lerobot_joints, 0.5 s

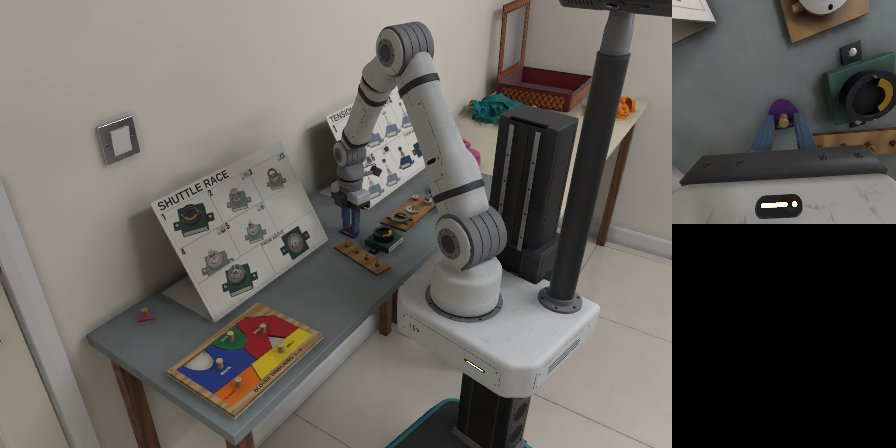R joints 101 30 121 1 29 -98, -22 -441 25, 0 -1 -100, 6 100 -1, 28. Torso joints 504. Base. Camera 906 549 844, -57 -64 -51, -74 67 -3
{"j1.pos": 100.6, "j2.pos": 30.0, "j3.pos": 120.5, "j4.pos": 0.6, "j5.pos": 29.2, "j6.pos": -97.6, "grip.pos": 25, "t1.pos": 504.2, "forward.pos": 0.0, "left.pos": 0.0, "turn_left.pos": 0.0}

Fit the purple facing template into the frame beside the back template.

{"j1.pos": 100.6, "j2.pos": 30.0, "j3.pos": 120.5, "j4.pos": 0.6, "j5.pos": 29.2, "j6.pos": -97.6, "grip.pos": 7, "t1.pos": 504.2, "forward.pos": 0.1, "left.pos": 0.0, "turn_left.pos": 0.0}
